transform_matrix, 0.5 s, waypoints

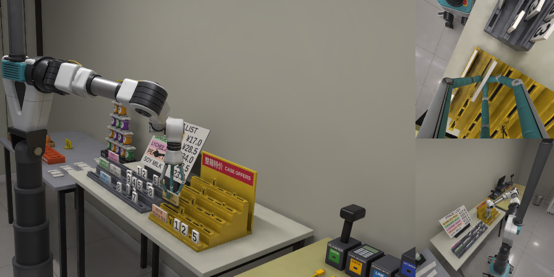R 371 -452 111, -2 0 -100, 96 -26 -2, 3, tips 0 -12 199, 6 4 198, -4 4 199. Base. Camera -898 -1525 774, 79 56 -24, 59 -80 6
matrix: 0.264 0.964 -0.017 0.371 0.964 -0.264 0.000 -0.452 -0.005 -0.017 -1.000 0.111; gripper: 0.003; thumb: 0.000 -0.012 0.199; index: 0.006 0.004 0.198; middle: -0.004 0.004 0.199
base: 0.000 0.000 0.000

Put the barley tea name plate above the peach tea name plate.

matrix: 0.277 0.961 -0.016 0.371 0.961 -0.276 0.014 -0.453 0.009 -0.019 -1.000 0.090; gripper: 0.000; thumb: -0.001 0.000 0.195; index: -0.002 -0.004 0.194; middle: 0.006 -0.007 0.194
